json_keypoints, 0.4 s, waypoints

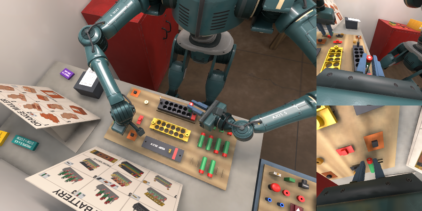R 536 -200 48, -2 -29 -96, 100 -5 0, 24. L 373 59 108, -33 -90 -29, -94 34 0, 17. Base. Camera 663 97 701, -37 -26 -89, -38 92 -11
{"right": {"points": [537.9, -165.4, 163.3, 513.5, -198.4, 48.4, 557.8, -200.9, 48.2]}, "left": {"points": [411.9, 166.8, 143.2, 355.2, 65.2, 108.2, 389.8, 52.6, 108.1]}, "base": [0.0, 0.0, 0.000]}

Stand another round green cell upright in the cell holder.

{"right": {"points": [539.0, -172.8, 144.4, 513.3, -204.4, 29.3, 557.6, -207.1, 28.8]}, "left": {"points": [411.6, 166.5, 129.8, 362.8, 62.1, 94.8, 381.6, 55.3, 94.8]}, "base": [-0.5, 0.0, 0.000]}
